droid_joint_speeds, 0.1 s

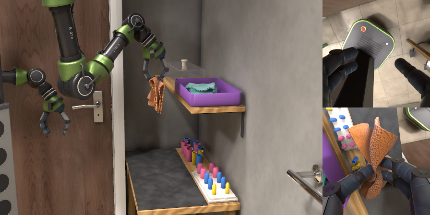R joints 3 3 127 -32 -95 -144, 483 -306 1183, 6 -6 -100, -62 78 -9, 6, tips 0 -11 144, 12 11 145, -12 12 145. L joints -34 -31 117 23 -52 142, 259 60 954, 0 0 -100, 45 -89 0, 56, tips 0 37 145, 12 -36 147, -12 -36 146. Torso joints 838. Base. Camera -812 -1319 1480, 77 59 -24, 61 -79 0

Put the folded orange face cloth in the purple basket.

[0.24, 0.11, 0.26, 0.09, -0.18, -0.33, 1.00, 0.000, 0.000, 0.000, 0.000, 0.000, 0.000, 0.000, 0.000, 0.000, 0.00, 0.00, 0.00, 0.00, 0.00, 0.00, 0.56, 0.000, 0.000, 0.000, 0.000, 0.000, 0.000, 0.000, 0.000, 0.000, 0.000, 0.000, 0.000, 0.00]
